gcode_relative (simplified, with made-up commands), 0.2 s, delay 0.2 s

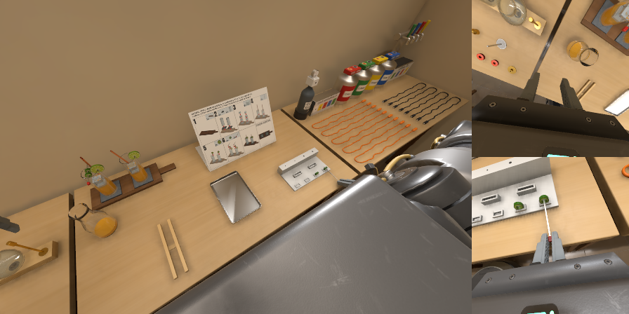R 244 -680 24, 71 1 -71, 1 -100 0, 8. L 505 394 295, 0 0 -100, 26 -96 0, 42. Base. Head -30 51. Camera 116 -38 748, 54 -31 -78, -50 -87 0

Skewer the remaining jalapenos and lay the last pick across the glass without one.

T1 G91 G1 X14.6 Y0.5 Z-0.2 A0.0 B0.0 C0.0 S0.0
